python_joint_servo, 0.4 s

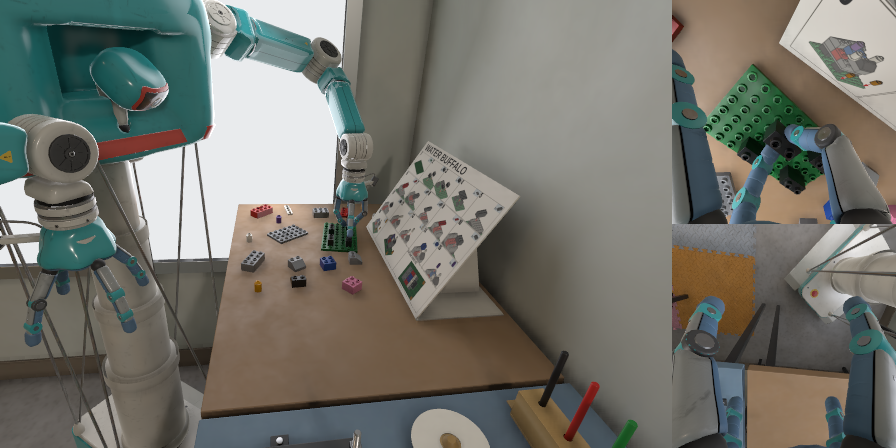R joints 54 55 -80 135 60 -82 1, 272 -201 146, 0 1 -100, 0 100 1, 126, tips 0 -73 123, 72 0 123, 0 72 123, -72 0 123. L joints 39 77 -80 101 72 -51 -114, 340 448 42, 0 -1 -100, 89 46 0, 8, tips 0 10 122, 96 0 108, 0 -12 123, -94 0 110. Torso joints 559. Base. Camera 738 -415 478, -41 81 -42, 88 48 6
right.servo_j([0.940, 0.966, -1.391, 2.350, 1.049, -1.436, 0.022])
right.gripper.move(0.126)
right.move_thumb(0.000, -0.073, 0.123)
right.move_index(0.072, 0.000, 0.123)
right.move_middle(0.000, 0.072, 0.123)
right.move_ring(-0.072, 0.000, 0.123)
left.servo_j([0.688, 1.340, -1.388, 1.765, 1.254, -0.886, -1.987])
left.gripper.move(0.008)
left.move_thumb(0.000, 0.010, 0.122)
left.move_index(0.096, 0.000, 0.108)
left.move_middle(0.000, -0.012, 0.123)
left.move_ring(-0.094, 0.000, 0.110)
torso.move(0.559)
base.move(0.000, 0.000, 0.000)

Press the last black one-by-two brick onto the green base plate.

left.servo_j([0.675, 1.298, -1.397, 1.709, 1.251, -0.877, -2.002])
left.gripper.move(0.000)
left.move_thumb(0.000, -0.017, 0.100)
left.move_index(0.099, 0.000, 0.106)
left.move_middle(0.000, 0.028, 0.084)
left.move_ring(-0.098, 0.000, 0.106)
